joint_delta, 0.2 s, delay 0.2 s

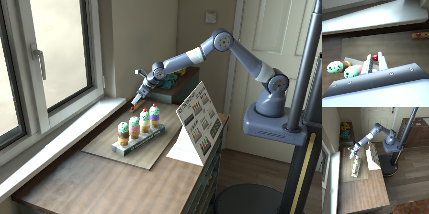R joints -25 59 54 -13 33 21, 726 280 202, 56 12 -82, 22 -98 0, 18. Torso joints 575. Base. Camera 26 1608 900, 34 -83 -44, -92 -39 2

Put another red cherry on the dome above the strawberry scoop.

R417495483457536583498
